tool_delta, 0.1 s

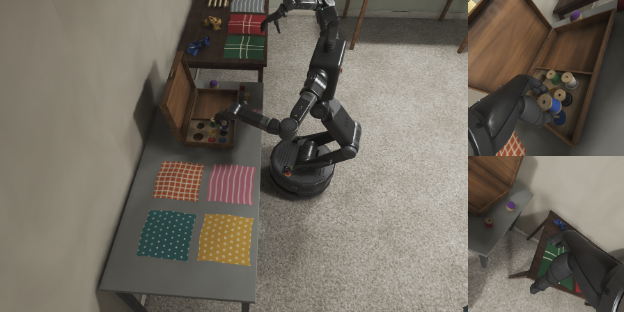R 230 1213 2045, 0 100 0, -99 0 17, 96, tips 15 -12 123, 21 106 124, 4 106 125, -13 107 122, -28 104 102. L -82 1399 1347, 0 100 0, 71 0 -70, 29, tips 15 -23 124, 24 -68 125, 6 -67 126, -10 -43 56, -22 -42 51. Base. Camera 2336, -1 78 62, 100 2 0

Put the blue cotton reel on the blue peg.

R500500500 L474509500500499500485t501477493i499512497m500511495r500500500l500500500
